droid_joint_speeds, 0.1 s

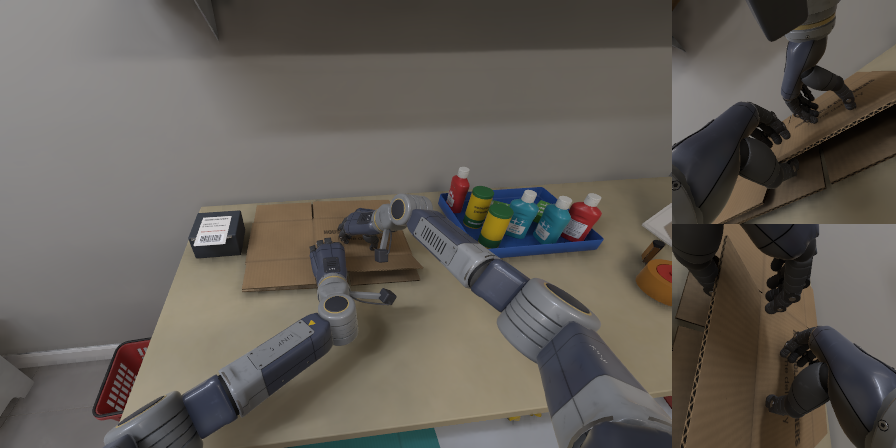R joints 20 68 -68 39 79 -44 -60, 738 -144 28, 36 -14 -92, 49 87 6, 57, tips 14 11 124, 21 83 125, 4 83 125, -13 83 122, -27 86 109. L joints -6 44 -61 62 -39 -57 85, 661 -64 40, 65 0 -76, -76 0 -65, 30, tips 17 -27 123, 21 -72 126, 4 -73 125, -12 -73 122, -27 -75 109. Torso joints 575. Base. Head -6 39. Camera 118 -10 598, 78 -9 -62, -11 -99 0

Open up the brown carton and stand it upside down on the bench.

[0.00, 0.00, 0.00, 0.01, 0.00, 0.00, 0.01, 0.41, 0.000, 0.000, 0.000, 0.000, 0.000, 0.000, 0.000, 0.000, 0.000, 0.000, 0.000, 0.000, 0.000, 0.000, 0.000, 0.01, 0.03, 0.02, -0.02, 0.02, 0.03, -0.02, 0.67, -0.010, 0.005, 0.006, 0.000, 0.000, 0.000, 0.000, 0.000, 0.000, 0.000, 0.000, 0.000, 0.000, 0.000, 0.000, 0.000, 0.000, 0.000, 0.00, 0.00, 0.00]
